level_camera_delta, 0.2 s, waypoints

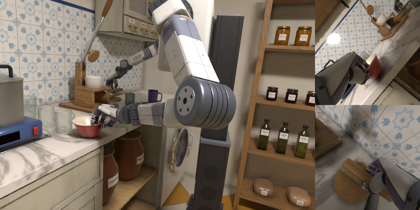R -315 270 1614, 0 100 0, -95 0 32, 30, tips 15 23 124, 20 68 125, 4 67 126, -13 66 121, -28 63 109. L -203 282 836, -57 78 25, 54 59 -60, 0, tips 14 -38 124, 21 -53 125, 2 -51 125, -13 -53 121, -27 -47 108. Camera 1216, 2 21 98, 100 -7 0

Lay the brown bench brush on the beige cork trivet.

R499511499499500500486t501539484i500478492m500487495r500493498l500500500 L500510500500501500501t497466483i498522489m503512493r502504498l504501499
